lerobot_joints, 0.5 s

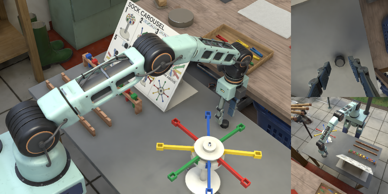R joints 3 71 -2 47 2 62 -97, 702 -48 55, -1 0 -100, 100 4 -1, 51. Torso joints 393. Base. Camera -121 -688 1152, 41 57 -71, 82 -58 0
{"j1.pos": 3.3, "j2.pos": 71.1, "j3.pos": -1.8, "j4.pos": 47.4, "j5.pos": 2.0, "j6.pos": 61.9, "j7.pos": -97.3, "grip.pos": 37, "t1.pos": 393.4, "forward.pos": 0.0, "left.pos": 0.0, "turn_left.pos": 0.0}

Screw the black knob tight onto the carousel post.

{"j1.pos": 3.8, "j2.pos": 74.4, "j3.pos": -1.7, "j4.pos": 45.3, "j5.pos": 1.9, "j6.pos": 60.6, "j7.pos": -97.5, "grip.pos": 37, "t1.pos": 393.4, "forward.pos": 0.0, "left.pos": 0.2, "turn_left.pos": 0.0}
